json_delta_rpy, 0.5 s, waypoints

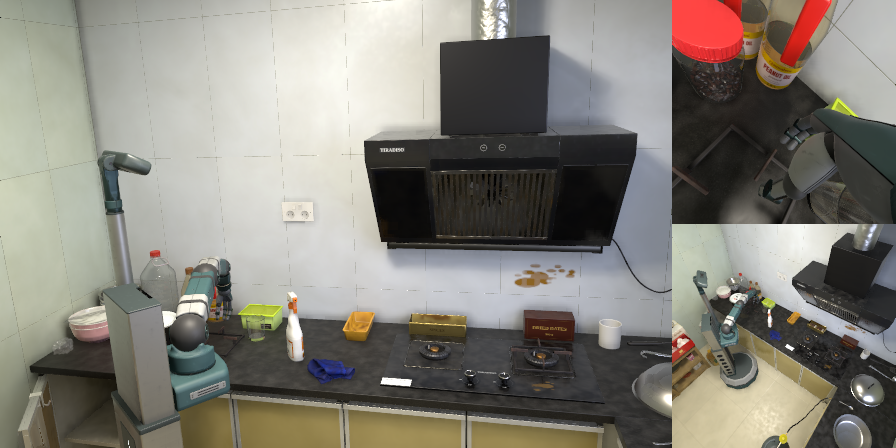R 433 607 93, -36 -20 -91, 70 59 -41, 63, tips 15 8 125, 21 86 125, 4 86 125. Base. Camera -515 -1575 1041, 57 79 -23, 80 -60 -5

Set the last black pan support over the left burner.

{"arm": {"position": {"x": -11.3, "y": -7.7, "z": -63.5}, "rotation": {"roll": 0.1, "pitch": -0.2, "yaw": 0.0}, "thumb": {"thumb_x": 0.2, "thumb_y": -0.3, "thumb_z": 0.0}, "index": {"index_x": 0.0, "index_y": 0.2, "index_z": 0.0}, "middle": {"middle_x": 0.0, "middle_y": -0.1, "middle_z": 0.0}}, "base": {"forward": -0.1, "left": 0.0, "turn_left": 0.0}}
